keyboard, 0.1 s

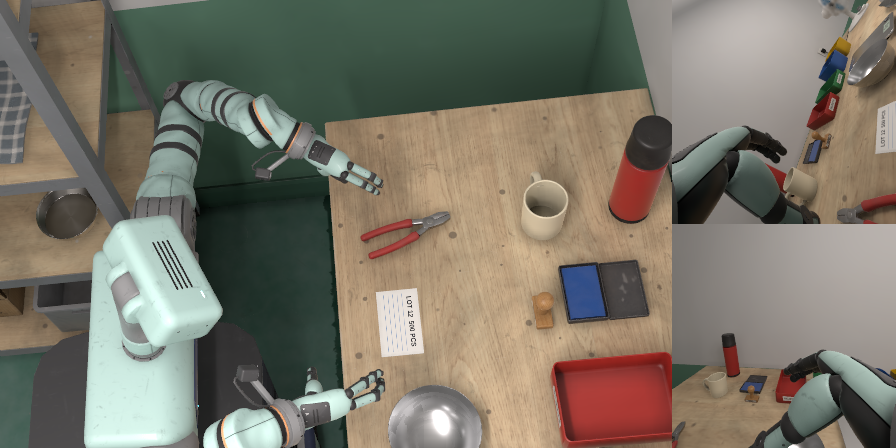R -117 1385 475, 22 65 73, 98 -14 -16, 81, tips 13 -10 103, 18 89 104, 3 90 105. L -102 1529 872, 52 85 -4, -72 46 52, 69, tips 13 1 104, 18 -80 105, 3 -80 105. Camera 1719, -8 88 46, 100 9 0

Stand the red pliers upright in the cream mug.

L> d4 f10 s2 i3 e2 l1
